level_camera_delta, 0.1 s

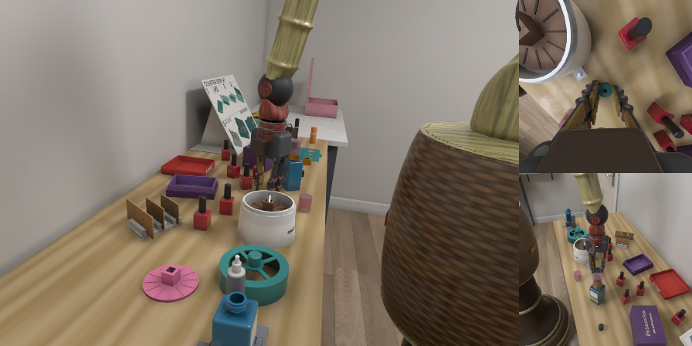R 41 357 788, -1 100 0, -77 -1 64, 28. Base. Camera 382, 2 34 94, 100 -7 0

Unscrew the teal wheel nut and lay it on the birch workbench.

R500500500500500500516 B500500500
